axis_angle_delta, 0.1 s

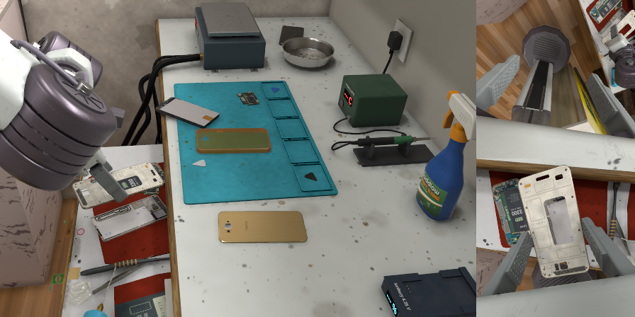R 378 -296 104, 39 -16 -91, -41 -91 -1, 75. L 307 -32 448, 0 0 -100, 0 -100 0, 104. Camera -53 -856 676, 66 45 -60, 59 -81 5

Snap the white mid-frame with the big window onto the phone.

right position: 1.7 3.3 -1.7; rotation: -1.00 -0.05 0.05 0.1; gripper: 7.0
left position: 0.1 0.0 0.0; rotation: -0.95 -0.32 0.05 0.1
